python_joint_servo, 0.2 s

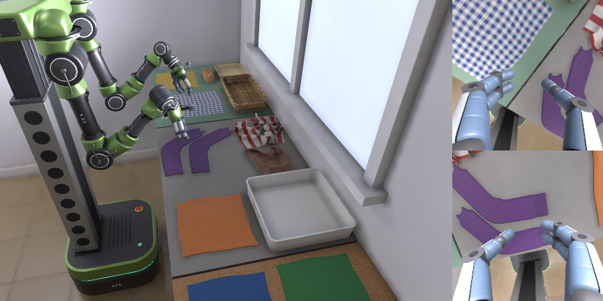R joints 2 -2 138 42 -107 116, 445 -161 178, 28 0 -96, -17 -98 -5, 43, tips 0 -31 146, 12 30 147, -12 30 147. L joints 7 4 131 34 -101 127, 498 220 177, 23 8 -97, 52 -85 5, 43, tips 0 31 146, 12 -29 147, -12 -29 147. Torso joints 584. Base. Camera 357 -1368 975, 17 78 -60, 97 -22 -1
right.servo_j([0.034, -0.036, 2.410, 0.741, -1.875, 2.023])
right.gripper.move(0.043)
right.move_thumb(0.000, -0.031, 0.146)
right.move_index(0.012, 0.030, 0.147)
right.move_middle(-0.012, 0.030, 0.147)
left.servo_j([0.125, 0.069, 2.294, 0.587, -1.764, 2.212])
left.gripper.move(0.043)
left.move_thumb(0.000, 0.031, 0.146)
left.move_index(0.012, -0.029, 0.147)
left.move_middle(-0.012, -0.029, 0.147)
torso.move(0.584)
base.move(0.000, 0.000, 0.000)

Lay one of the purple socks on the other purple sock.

right.servo_j([0.034, -0.029, 2.416, 0.743, -1.884, 2.033])
right.gripper.move(0.044)
left.servo_j([0.123, 0.076, 2.298, 0.588, -1.773, 2.220])
left.move_index(0.012, -0.030, 0.147)
left.move_middle(-0.012, -0.030, 0.147)
torso.move(0.558)
